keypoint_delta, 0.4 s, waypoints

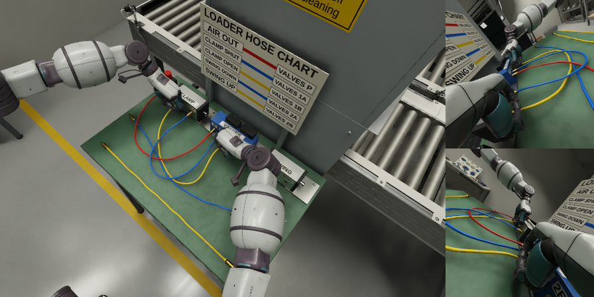R 41 854 510, -20 91 36, -55 -41 73, 0, tips 26 48 132, 29 62 134, 9 56 78. L -152 852 684, 15 99 -4, -87 15 46, 0, tips 23 -50 133, 28 -64 135, 9 -56 79. Base. Camera 1746, 5 86 51, 100 -6 0

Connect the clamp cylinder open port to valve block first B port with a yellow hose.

R505501499502501496497498503t501519490i504484489m500500500 L502501502495501501503499497t504480488i504516489m500500500 B500500500
